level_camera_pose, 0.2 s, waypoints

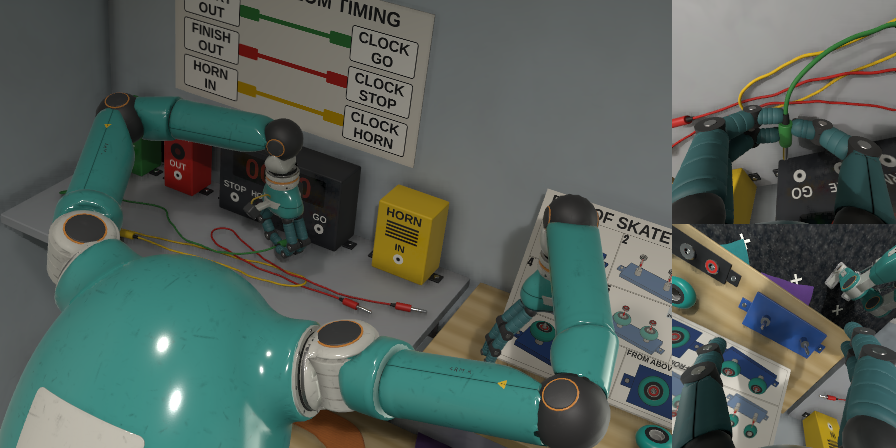R 378 906 1146, -1 100 0, -100 -1 -9, 126, tips 0 -75 146, 12 74 147, -12 74 147. L -18 1001 1522, 5 100 4, -64 0 77, 5, tips 0 14 128, 12 -7 129, -12 -10 130. Base. Camera 1051, 4 52 85, 100 -8 0
R594726536499600500400499491126t500500500i500500500m500500500 L496750631505600504436500577005t500500500i500500500m500500500 B500500500

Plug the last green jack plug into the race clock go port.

L499754632504600505422500563000t500484490i500512492m500515491
